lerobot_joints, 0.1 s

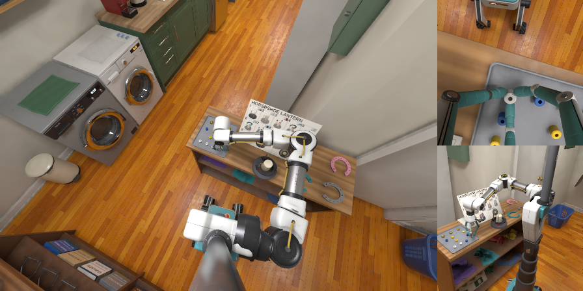R joints 95 12 -104 108 88 -76 29, 476 103 36, 0 0 -100, 39 92 0, 14, tips 0 -13 199, 11 6 199, -12 7 199. Torso joints 371. Base. Camera 60 11 1013, 40 10 -91, 25 -97 0
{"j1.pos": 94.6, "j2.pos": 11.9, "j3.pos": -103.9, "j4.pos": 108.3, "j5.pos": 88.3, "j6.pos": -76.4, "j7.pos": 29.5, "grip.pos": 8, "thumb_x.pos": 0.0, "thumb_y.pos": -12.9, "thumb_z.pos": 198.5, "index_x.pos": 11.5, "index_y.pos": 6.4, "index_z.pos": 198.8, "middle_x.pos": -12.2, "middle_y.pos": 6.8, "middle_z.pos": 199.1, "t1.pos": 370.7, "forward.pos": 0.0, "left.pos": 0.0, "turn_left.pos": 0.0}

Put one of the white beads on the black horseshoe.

{"j1.pos": 99.0, "j2.pos": 15.5, "j3.pos": -99.5, "j4.pos": 112.1, "j5.pos": 93.7, "j6.pos": -80.3, "j7.pos": 28.9, "grip.pos": 0, "thumb_x.pos": 0.0, "thumb_y.pos": -7.7, "thumb_z.pos": 196.9, "index_x.pos": 3.5, "index_y.pos": 2.4, "index_z.pos": 196.8, "middle_x.pos": -3.5, "middle_y.pos": 2.0, "middle_z.pos": 196.1, "t1.pos": 370.8, "forward.pos": 0.0, "left.pos": 0.0, "turn_left.pos": 0.0}
